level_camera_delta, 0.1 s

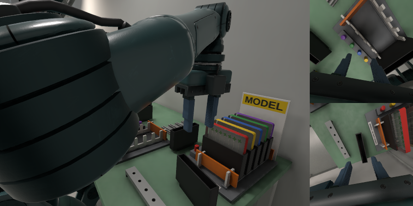R 102 145 329, -1 100 0, 91 1 41, 50. L -120 223 657, 0 100 0, -38 -1 -93, 50. Base. Camera 358, 0 28 96, 100 -1 0

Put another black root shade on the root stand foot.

R500500500 L507501530500482500500 B500500500
